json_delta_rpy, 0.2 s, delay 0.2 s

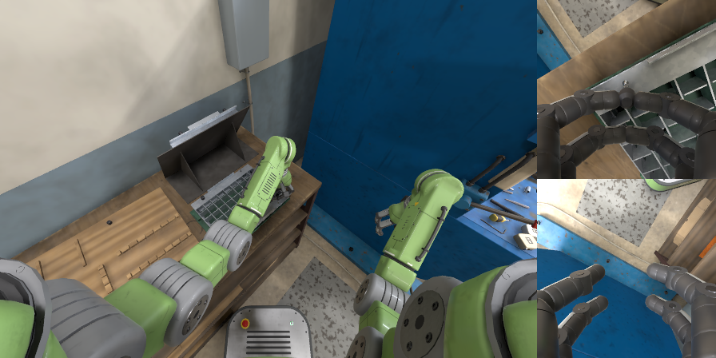R 384 -410 107, 0 0 -100, 22 97 0, 40, tips 18 -28 146, 18 28 147, -18 28 147, -18 -28 147. L 543 -29 75, 0 0 -100, -26 97 1, 9, tips 18 12 130, 18 -13 130, -18 -5 130, -18 5 130. Base. Head 0 53. Camera 98 8 778, 60 0 -80, 0 -100 0

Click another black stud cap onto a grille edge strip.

{"left": {"position": {"x": -0.3, "y": -1.0, "z": -4.0}, "rotation": {"roll": -1.0, "pitch": -0.3, "yaw": 0.0}, "grip": 0.00}}
